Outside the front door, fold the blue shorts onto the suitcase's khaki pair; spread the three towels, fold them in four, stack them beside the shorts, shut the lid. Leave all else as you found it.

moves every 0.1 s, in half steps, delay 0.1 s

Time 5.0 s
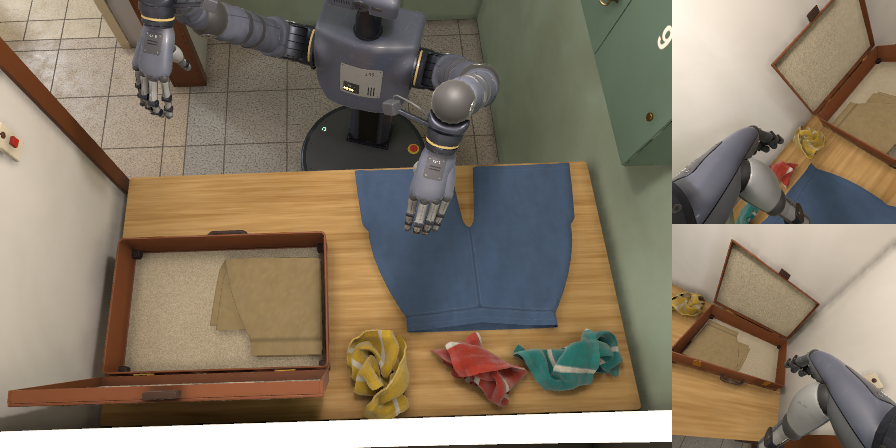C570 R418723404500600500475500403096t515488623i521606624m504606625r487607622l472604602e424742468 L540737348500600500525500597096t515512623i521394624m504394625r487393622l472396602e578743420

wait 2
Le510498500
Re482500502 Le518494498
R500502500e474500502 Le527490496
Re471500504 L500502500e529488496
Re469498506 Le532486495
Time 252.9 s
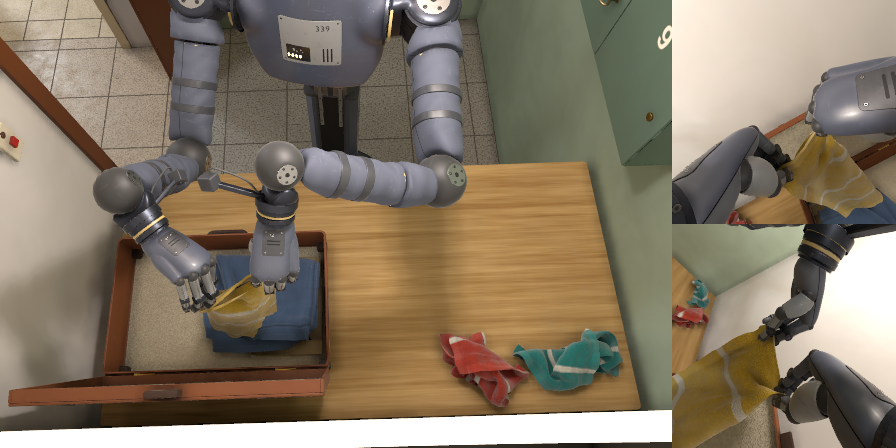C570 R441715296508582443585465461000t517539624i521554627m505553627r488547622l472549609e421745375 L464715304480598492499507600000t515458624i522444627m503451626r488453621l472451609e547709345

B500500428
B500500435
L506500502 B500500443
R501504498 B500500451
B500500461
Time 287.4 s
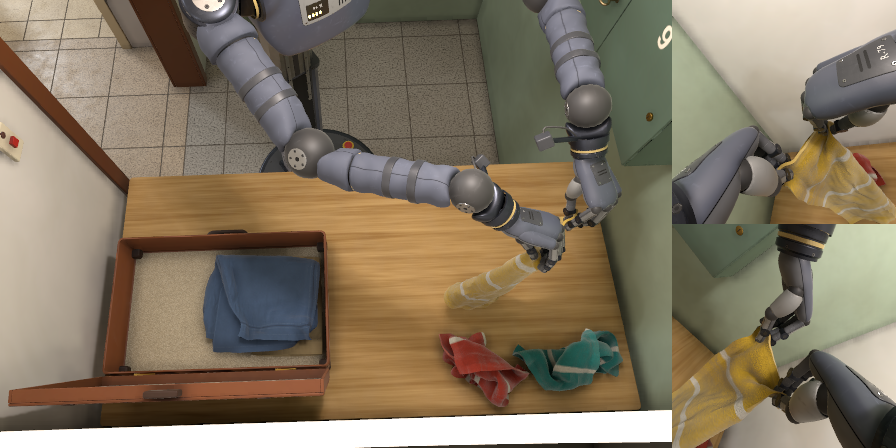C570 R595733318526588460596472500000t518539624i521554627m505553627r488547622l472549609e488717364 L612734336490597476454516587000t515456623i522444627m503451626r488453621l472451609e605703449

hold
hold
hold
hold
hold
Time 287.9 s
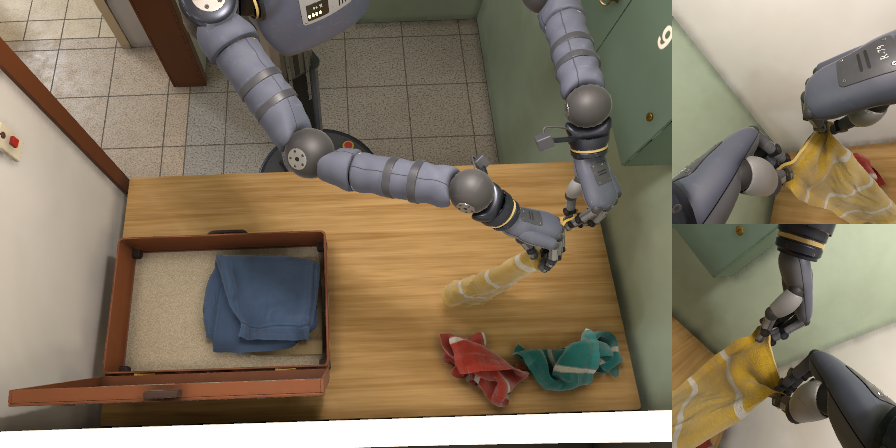C570 R595733318526588460596472500000t518539624i521554627m505553627r488547622l472549609e488717364 L612734336490597476454516587000t515456623i522444627m503451626r488453621l472451609e605703449

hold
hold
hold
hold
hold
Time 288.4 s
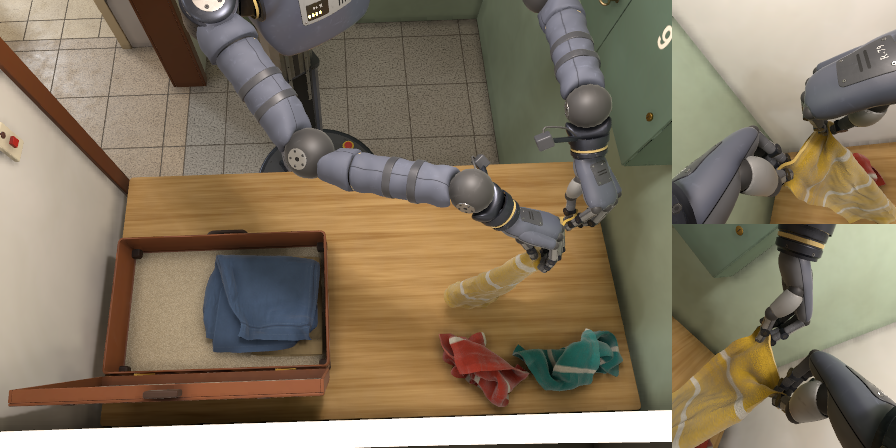C570 R595733318526588460596472500000t518539624i521554627m505553627r488547622l472549609e488717364 L612734336490597476454516587000t515456623i522444627m503451626r488453621l472451609e605703449

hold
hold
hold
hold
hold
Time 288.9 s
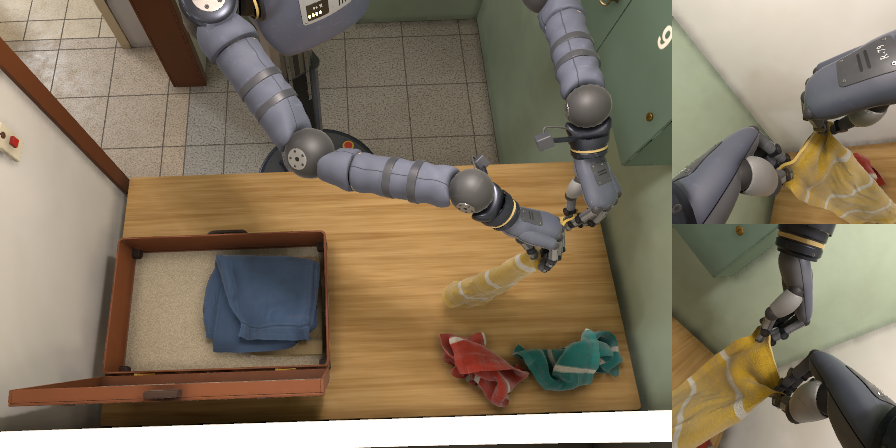C570 R595733318526588460596472500000t518539624i521554627m505553627r488547622l472549609e488717364 L612734336490597476454516587000t515456623i522444627m503451626r488453621l472451609e605703449

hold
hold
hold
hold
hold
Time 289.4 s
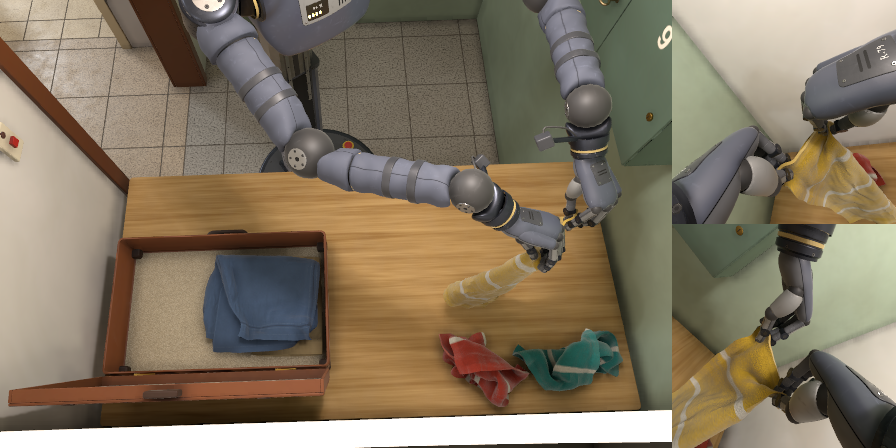C570 R595733318526588460596472500000t518539624i521554627m505553627r488547622l472549609e488717364 L612734336490597476454516587000t515456623i522444627m503451626r488453621l472451609e605703449

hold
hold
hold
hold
R494512498 L501508506
R493520500 L497516508
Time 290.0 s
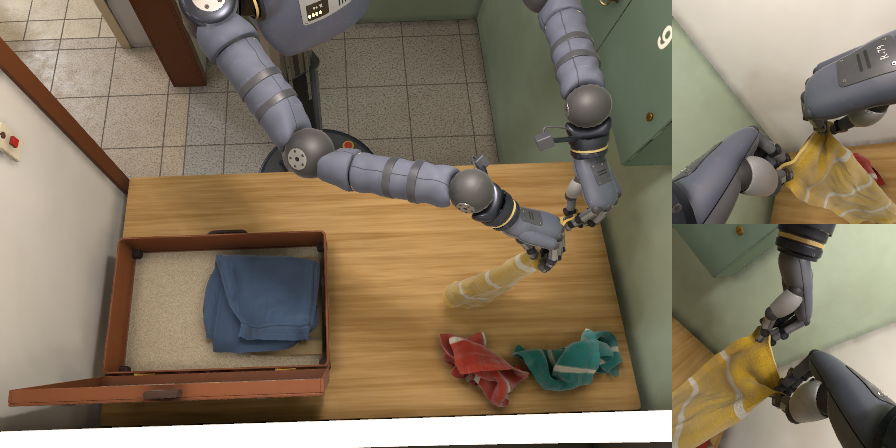C570 R595733319526588460596472500000t518539624i521554627m505553627r488547622l472549609e488717364 L612734336490597476454516587000t515456623i522444627m503451626r488453621l472451609e605703449

R489530502 L495526511
R487534505 L494532513
R486538507 L493536514
R486540507 L492536516
R483540508 L490536518e506514516
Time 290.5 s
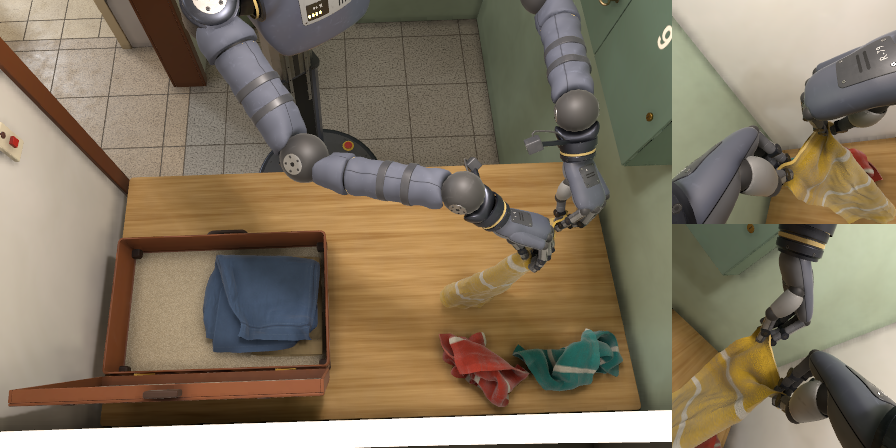C570 R593740321526588460596472500000t518539624i521554627m505553627r488547622l472549609e485723364 L610741338490597476454516587000t515456623i522444627m503451626r488453621l472451609e606707451

R481540511 L488538518e507512519
R477542513 L483538522
R474542516 L480540525500500500500
R473542518 L479540527498500499500
R473542518 L479540527
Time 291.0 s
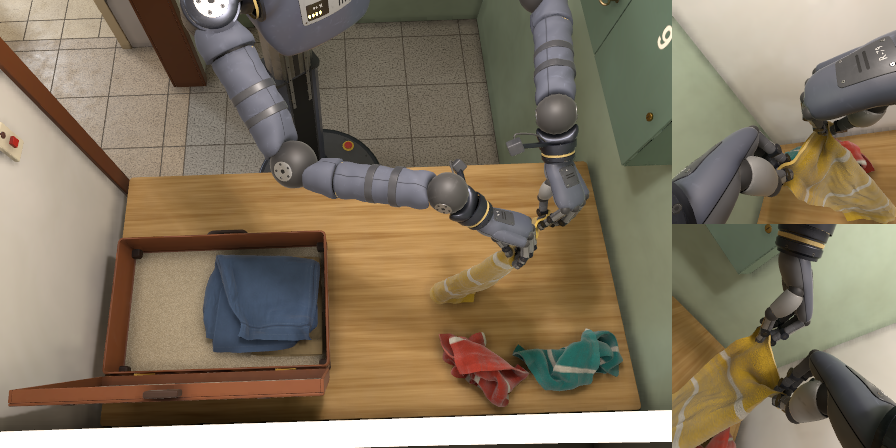C570 R588749325526588460596472500000t518539624i521554627m505553627r488547622l472549609e479731365 L605750343490597476454517587000t515456623i522444627m503451626r488453621l472451609e607711456

R472544520 L479542527
R472544520 L479542527500500500500
R472544520 L478540529498500499500
R472544520 L478540529
R469546520 L474544531498500499500
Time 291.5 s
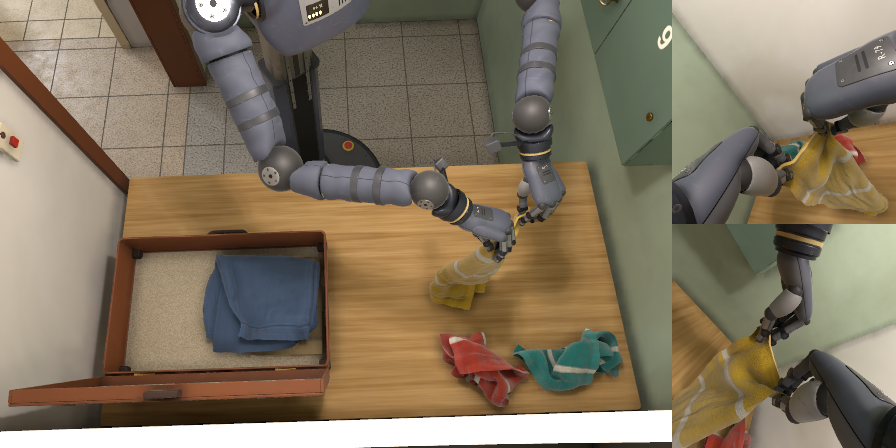C570 R582760331526588460596472500000t518539624i521554627m505553627r488547622l472549609e471740367 L599761349491596474454519587000t515456623i522444627m503451626r488453621l472451609e608718462

R467546524 L473544533
R466548525 L472546534e499520526
R463548526 L469546535
R462550528 L468548536499500497500
R462550528 L470548538
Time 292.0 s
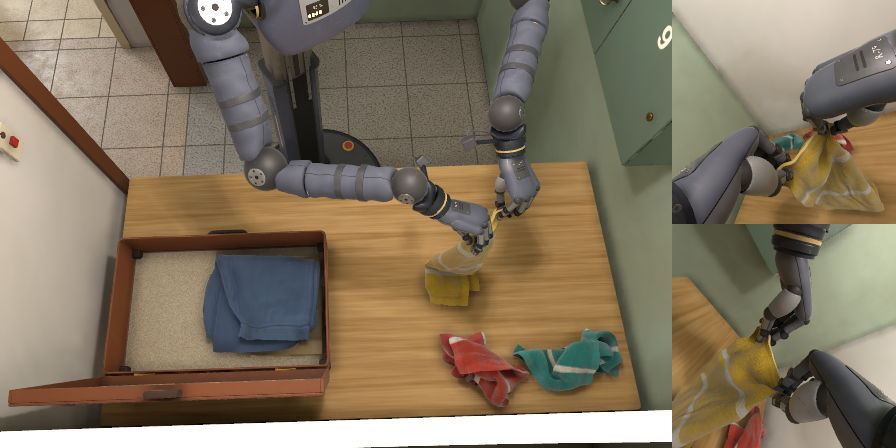C570 R573771339526588460596472500000t518539624i521554627m505553627r488547622l472549609e462749371 L591772356491596473453520586000t515456623i522444627m503451626r488453621l472451609e607724468

R464550529 L470548538498500499500
R464550529 L470548538
R464550529 L468548536
R462550528 L468548536500500500500
R462550528 L468548536498500499500e490526525
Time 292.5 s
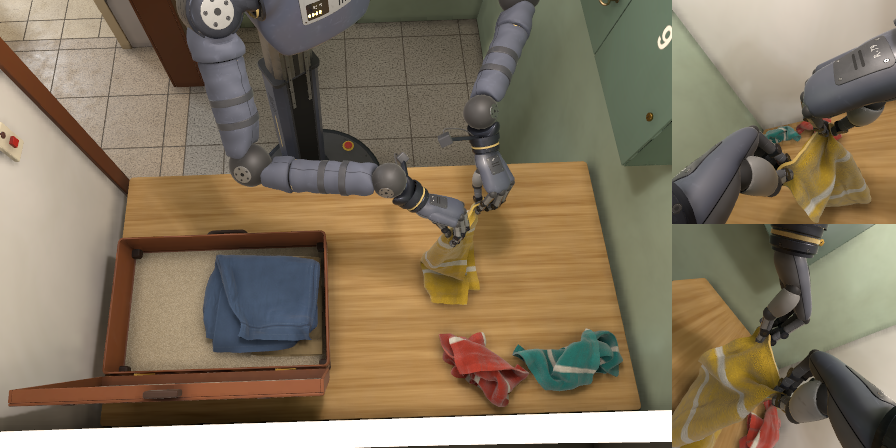C570 R565783347526588460596472500000t518539624i521554627m505553627r488547622l472549609e452757378 L582784365492595471453522586000t515456623i522444627m503451626r488453621l472451609e604733474

R465546527 L471544536
R477530516 L482528524
L495512511
hold
hold
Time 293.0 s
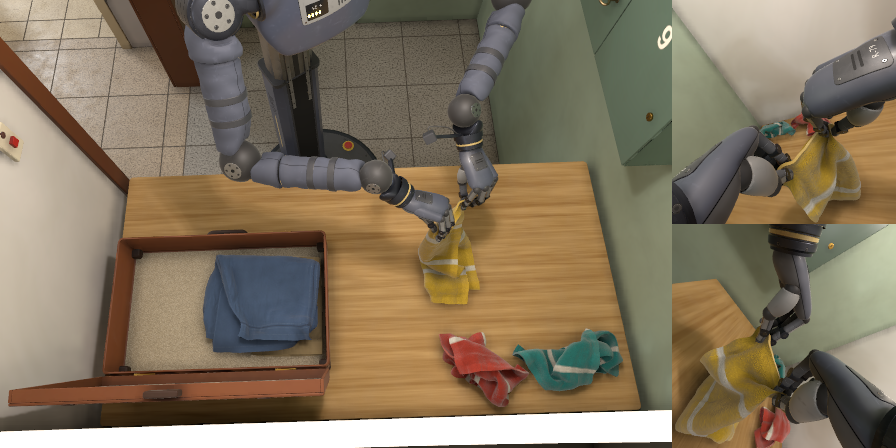C570 R559789352526588460596472500000t518539624i521554627m505553627r488547622l472549609e445761383 L577790370493595470453523585000t515456623i522444627m503451626r488453621l472451609e602738478

R483524508 L489522517501500498500
R468540522 L474538531499500497500
R460548531 L466546540
R460546531 L466544540498500499500
R463546530 L466546540498500499500
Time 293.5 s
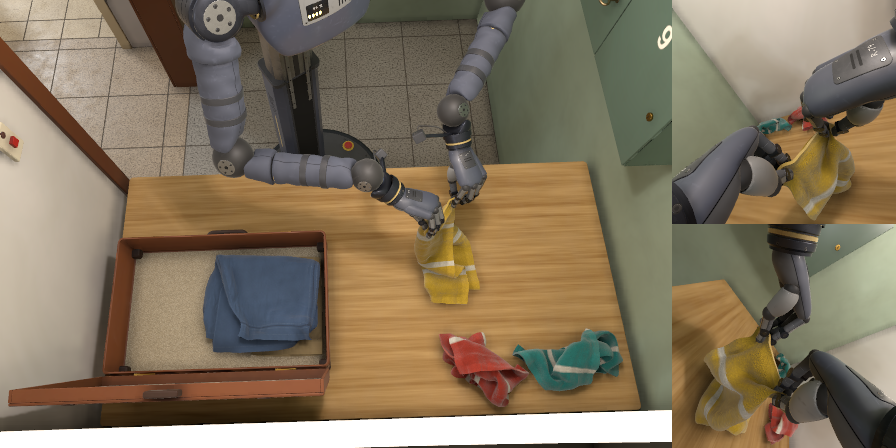C570 R554797357526588460596472500000t518539624i521554627m505553627r488547622l472549609e441764387 L571798375494595469453524585000t515456624i522444627m503451626r488453621l472451609e599742481

R464546529 L467544538498500499500
R461546529 L467544538498500499500e480524525
R460546531 L466544540498500499500e479522524
R460546531 L465544541498500496500e475524526
R460546531 L465544541e472526527
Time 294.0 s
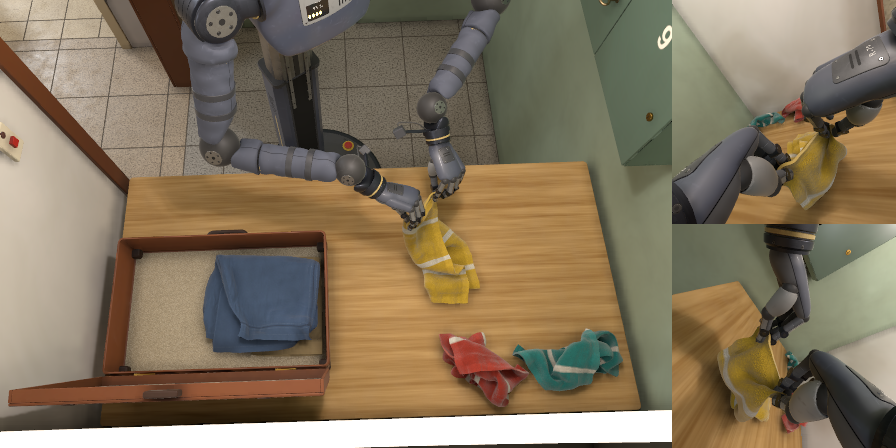C570 R545808366526588460596472500000t518539624i521554627m505553627r488547622l472549609e431767396 L562809384495594467453527584000t515456624i522444627m503451626r488453621l472451609e593749488

R460546531 L465544541498500499500e472524527
R460546531 L466544540498498499500e473524525
R461546529 L466546540498500499500e472522524
R461546529 L466546540498500499500e470522526
R460544531499502502500 L466544540497500498500e469520525
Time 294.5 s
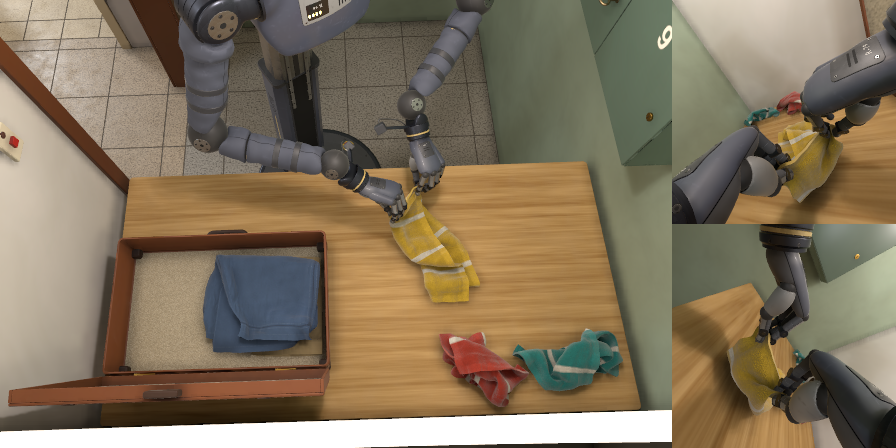C570 R535818375526588460596472500000t518539624i521554627m505553627r488547622l472549609e423769406 L553819393496593464453530583000t515456624i522444627m503451626r488453621l472451609e586756494

R460544531 L466542540e470520523
R463542530 L466540540499500497500e471518521
R467540528 L470538538498500496500e472516520
R467536524 L472534534497500498500e473512518
R468532522 L474532531497500498500e474512516
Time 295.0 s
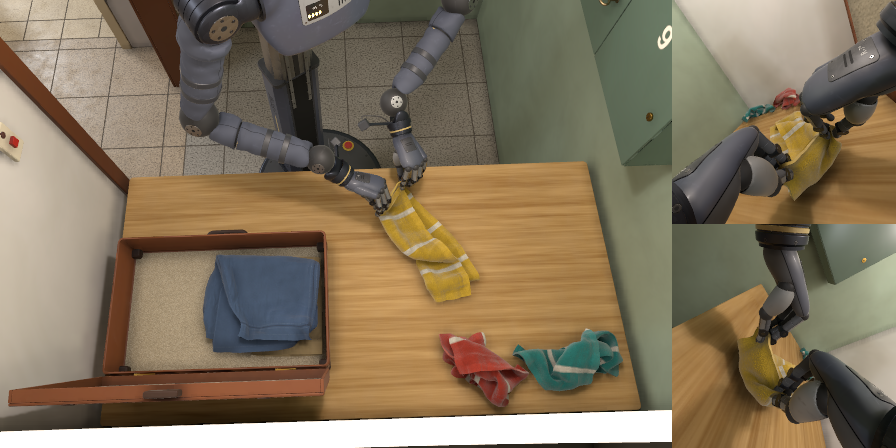C570 R526828384526588460596471500000t518539624i521554627m505553627r488547622l472549609e417769417 L544829401498592461453534582000t515456624i522444627m503451626r488453621l472451609e578761499

R471530521 L474530531497500498500e476512515
R472530520 L477528530497498498500e478510514
R472530520 L477528530497498498500
R474530521 L477528530498500496500
R472528520 L477528530498500496500
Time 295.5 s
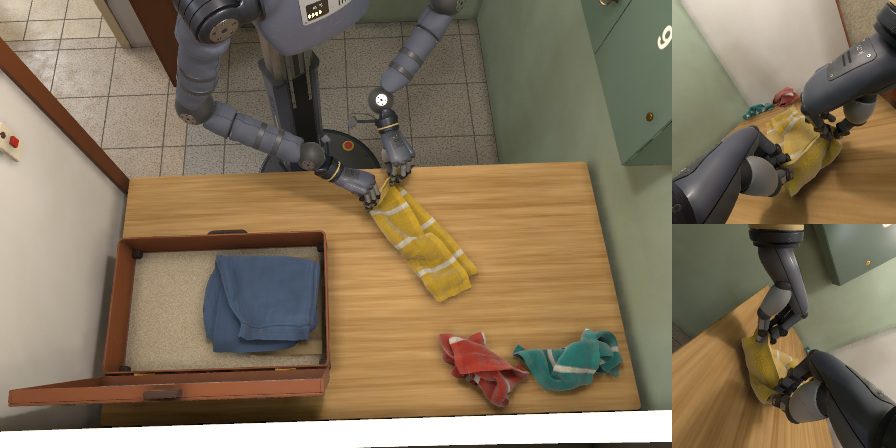C570 R520835390526588460596472500000t518539624i521554627m505553627r488547622l472549609e413769425 L537836407500590457452538580000t515457624i522444627m503451626r488453621l472451609e571764502

R472528520 L478526529497500498500
R476524518 L480522525498500499500
R482518512 L487518520
R489512505 L494512516501500498500
hold
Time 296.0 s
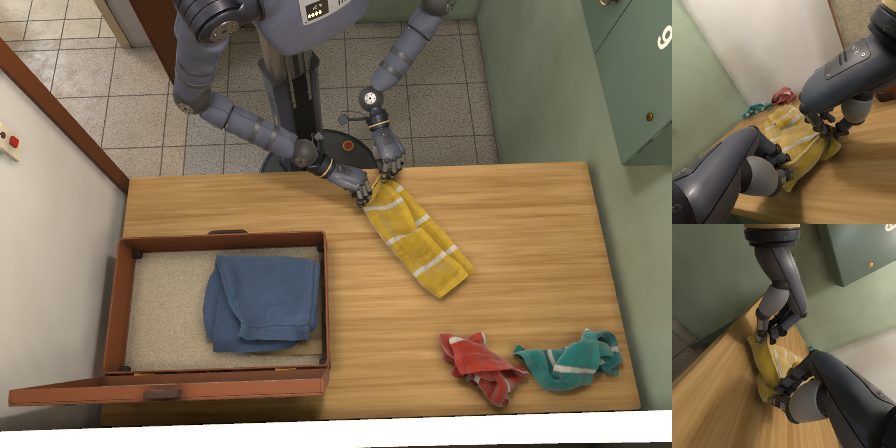C570 R515840394526588460596472500000t518539624i521554627m505553627r488547622l472549609e411768432 L532841412501589455453540578000t515457624i522444627m503451626r488453621l472451609e566766504

hold
hold
R491504503506500506500t503538477i498475487m500487492r500502500l500502501 L498502511508502506500t505464478i496528487m502512493r499498501l500498500
R487506508509500511500t500519490i499490494m499498496r499509500l498508501 L495502514516502508500t502484491i498512494m501499497r499490501l499491501
R486506510510500514500t498494499i500510500m499511499r499519500l499518501 L494502516519504511500t500510500i499492499m501487500r499483501l499482501
R486508510510500517500t497484501i500514499m499513499r500515500l500520500 L492502516521504512500t499520501i498486499m500484500r500479501l500480500
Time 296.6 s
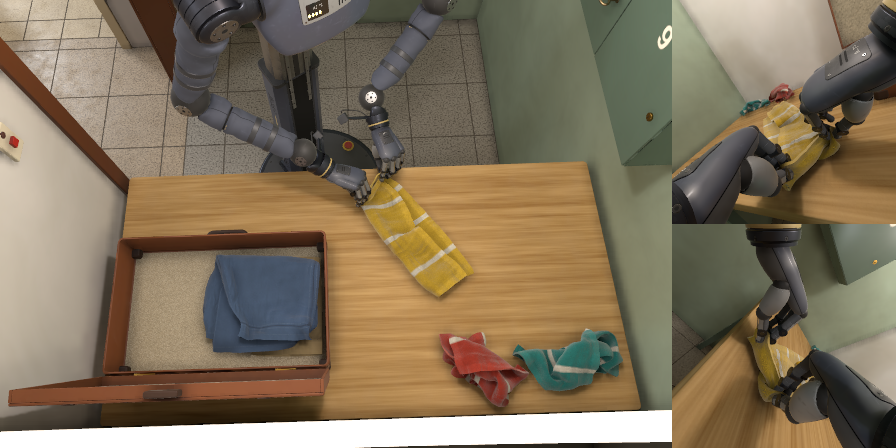C570 R514841396523590463597475499000t518540624i521556627m505554626r487550622l472552609e410768429 L531841413498591460452535581000t516456623i523444627m504450626r487450622l472448610e567766505

R489506512512500515500t497481501i500514498m500514499r501514500l501513499 L493502514520504513500t498523502i498486498m500484499r501487500
R489504517513498513500t498486501i500511498m500509500l501507499 L491502513518506512500t499515501i499491499r501493499l501493499e524490492
R490504515513498513500t500496500i500507499m500503500 L491500510518504512500t500504500i500498499m500495499
R491504513510498514500 L492500509518504512500m500499500
R491504513510498514500t500502500e501498469 L492500509518504512500
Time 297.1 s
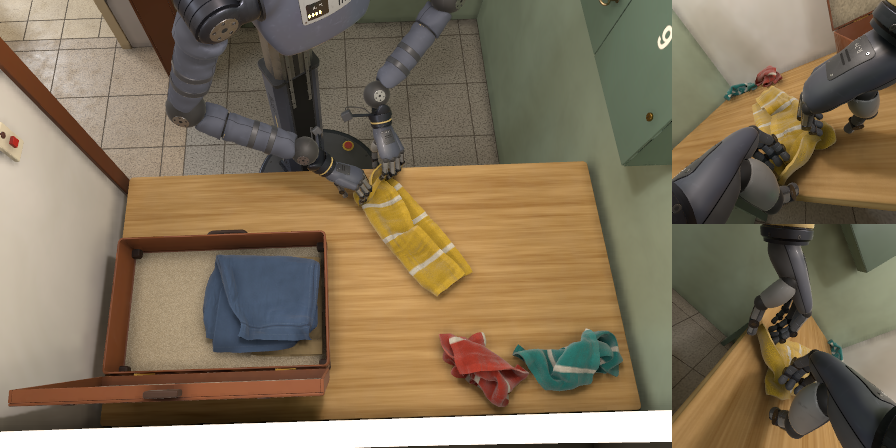C570 R510842399511596473599488499034t515522624i521572624m504570625r488569622l472571609e408767421 L529842417486596476452514587033t515477624i521429625m504430625r488430622l472428609e572763504

R490504515511498512500i500500501e500496471 L491500510519504511500
R491502513507500507500i500499501e497498486 L489500512m500501500
R488500514i500497501e492498504 L489500512503500502500
R487500515i500496500 L490502515
R487500515 L491500513
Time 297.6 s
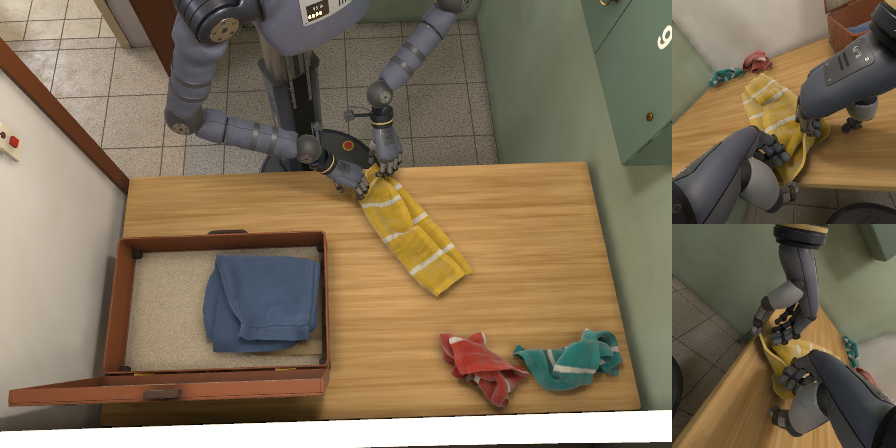C570 R508843403503598479600496499032t515524624i521573625m504570625r488570622l472572609e408766417 L526842420479597489454500589031t515476624i521430625m504431625r488430621l472428609e575762503

R488500514 L489500512
R488500514 L489500512
R488500514 L489500512
R489500512 L489500512
R488500514 L489500512
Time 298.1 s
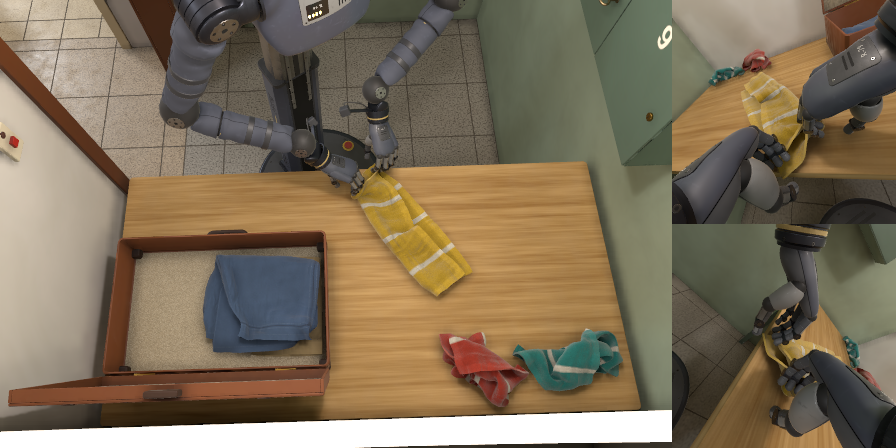C570 R504843407503598479600496499030t515524624i521570625m504569625r488570622l472572609e405765421 L523842424479597488454500589030t515476624i521430625m504431625r488430621l472428609e573763505

R488498514 L489498512
R492486512 L492486512
R494472508 L494470508
R493456503 L500456507e520486506
R491448499 L504448508
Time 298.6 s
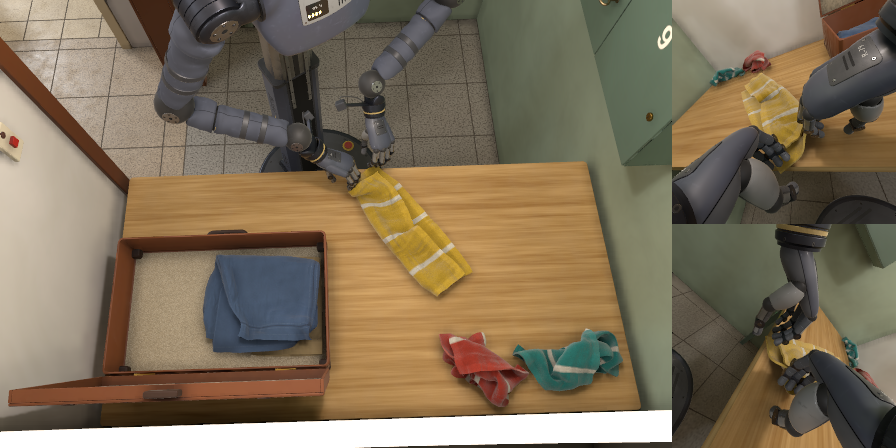C570 R502840410503598479600496499030t515524624i521570625m504569625r488570622l472572609e402764423 L521839427479597488454500589030t515476624i521430625m504431625r488430621l472428609e573762508

R491454496 L504452508
R493464496 L504464508
R495480497 L502480504
L502494501
hold
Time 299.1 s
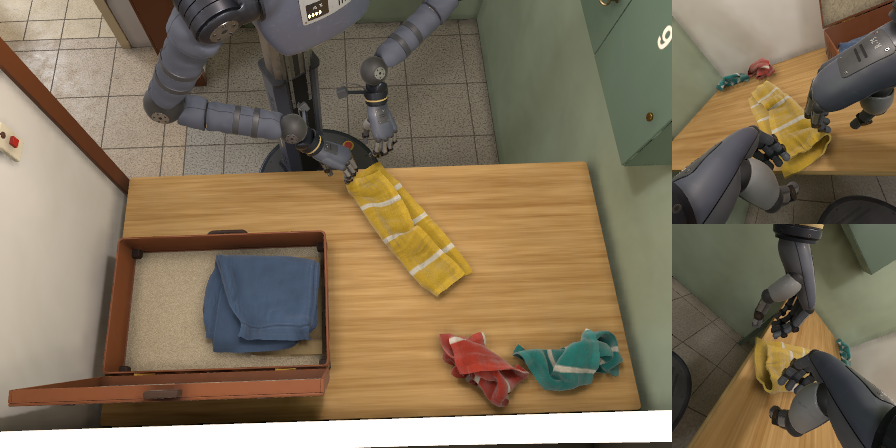C570 R500829409503598479600496499030t515524624i521570625m504569625r488570622l472572609e397761421 L522828429479597488454500589030t515476624i521430625m504431625r488430621l472428609e577759510

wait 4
R502500501
hold
hold
hold
R504498483504504501500t500498500i500502500m500502500r500502500l501502500 L504502491501498498500t500502500i500499500m500498500r500498500l500498500
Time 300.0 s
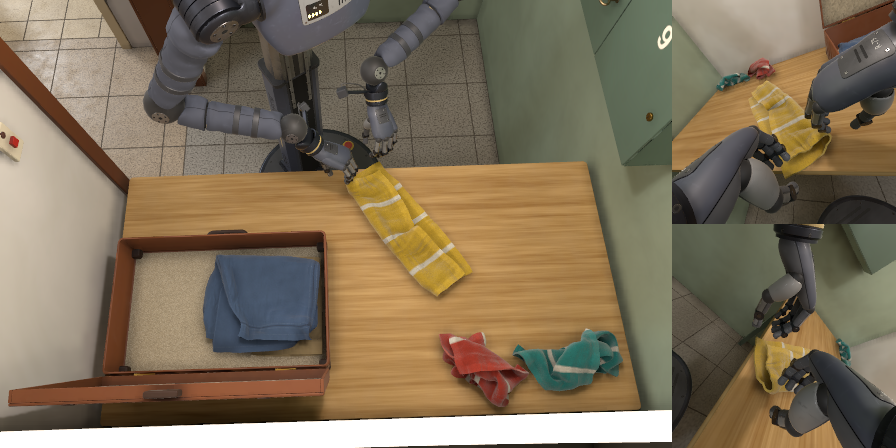C570 R500829409503598479600496499030t515524624i521570625m504569625r488570622l472572609e397761421 L522828429479597488454500589030t515476624i521430625m504431625r488430621l472428609e577759510

R509494465507508500500 L510504478503496495500
R516490444512514501500l500502500 L515506464506492492500
R524488429514520500500 L519508455506490487500
R525486423516520501500 L521508451506488487500e483520454
R525486423516520501500 L521508454506488487500
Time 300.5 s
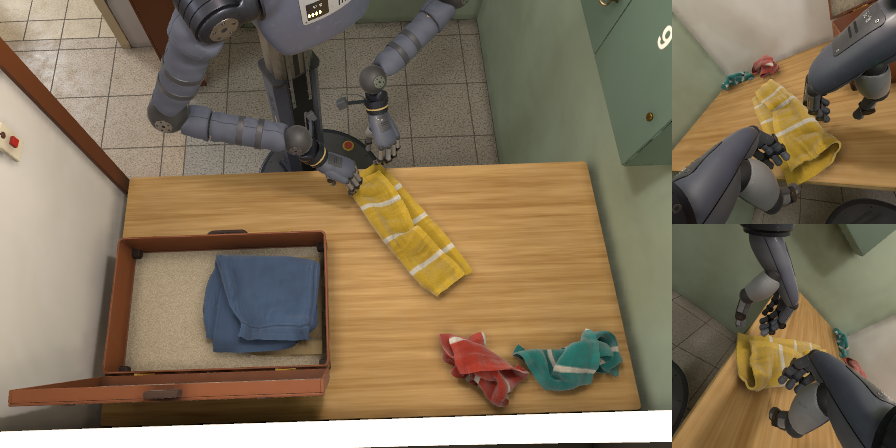C570 R503827399501599487599497488034t515522624i521571625m504571625r488572622l472574609e401762414 L525830422485598491449500586034t515478624i521429625m504429625r488428621l472426609e574762505

R524488425516520498500 L519510457507488486500
R525490430516520498500 L517510461506488487500
R525490437513518499500 L513512470503494492500
R525494445511516498500 L511514481501498496500
R525498452511516495500 L508514488
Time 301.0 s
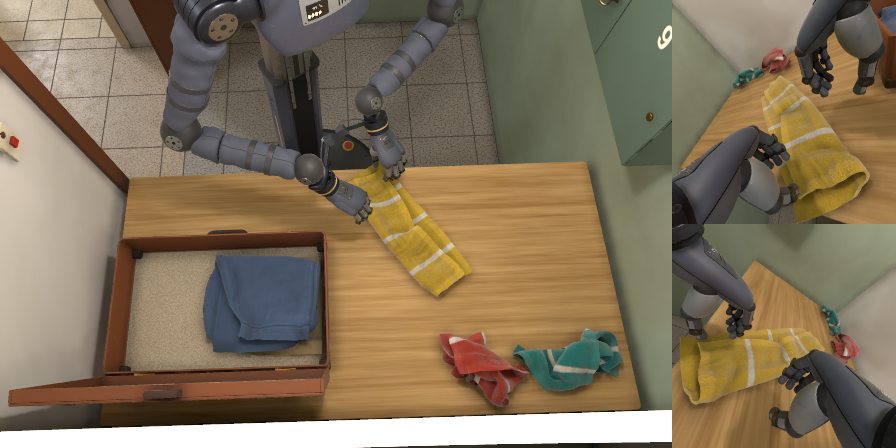C570 R510824380500600501596500471034t515522624i521571625m504571625r488572622l472574609e410764403 L530833411496600495441502581034t515478624i521429625m504429625r488428621l472426609e569766494

R525498456511516495500 L506514492
R525498456508514496500 L506516494
R524500458508514496500 L503516495
R524500461511514495500 L503516495
R522500464509514497500 L502516497
